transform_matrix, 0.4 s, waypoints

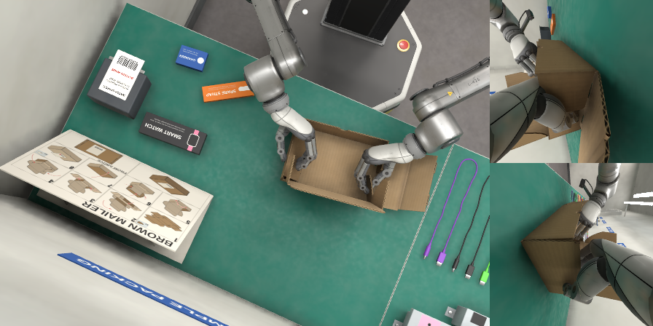R 566 -72 60, 77 12 -63, -6 99 12, 22, tips 16 32 132, 24 70 133, 6 72 133, -11 74 131. L 557 137 23, 79 6 -61, -7 100 1, 0, tips 18 -45 133, 23 -59 135, 5 -57 134, -12 -55 130. Base. Camera 788 -110 1414, -13 -5 -99, -34 94 0
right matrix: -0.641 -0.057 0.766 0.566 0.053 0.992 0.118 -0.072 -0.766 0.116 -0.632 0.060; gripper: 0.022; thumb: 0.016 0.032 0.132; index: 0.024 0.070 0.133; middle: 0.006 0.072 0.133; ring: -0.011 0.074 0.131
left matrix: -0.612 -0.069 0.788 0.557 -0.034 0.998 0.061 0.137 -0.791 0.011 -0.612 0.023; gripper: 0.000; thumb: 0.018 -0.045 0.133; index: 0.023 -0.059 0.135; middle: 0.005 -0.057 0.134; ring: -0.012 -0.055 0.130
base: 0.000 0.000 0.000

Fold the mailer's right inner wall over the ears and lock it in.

right matrix: -0.599 -0.062 0.798 0.574 0.030 0.995 0.099 -0.075 -0.800 0.084 -0.594 0.047; gripper: 0.000; thumb: 0.015 0.056 0.125; index: 0.024 0.060 0.131; middle: 0.006 0.067 0.132; ring: -0.011 0.070 0.131
left matrix: -0.580 -0.060 0.813 0.555 -0.032 0.998 0.052 0.138 -0.814 0.004 -0.580 0.011; thumb: 0.023 -0.081 0.113; index: 0.021 -0.036 0.124; middle: 0.006 -0.047 0.129; ring: -0.011 -0.051 0.129
